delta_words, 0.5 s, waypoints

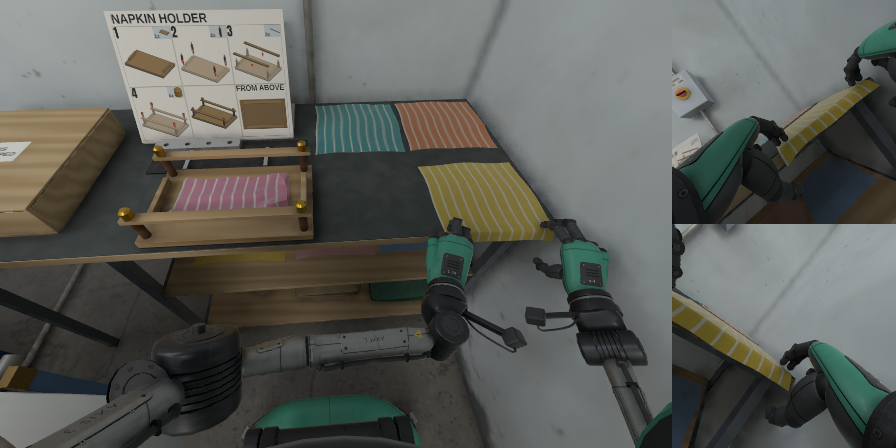R 454 481 319, 14 61 78, 11 -79 60, 66, tips 15 6 124, 24 87 125, 6 87 125, -10 40 66, -21 39 59. L 244 478 305, 23 72 66, -22 70 -68, 66, tips 15 -6 125, 24 -87 126, 7 -87 125, -10 -40 66, -22 -40 59. Base. Head -4 44. Camera 468, 1 79 61, 100 -1 0

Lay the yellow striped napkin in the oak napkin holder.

R right 5 up 1 away 7 tipaway 3 close 16t500510500i499491500m500494500r500500500l499500500 L right 2 away 7 tipaway 7 tipright 3 close 13t500493500i500505500m500508500r500500499l500500500 B500500500
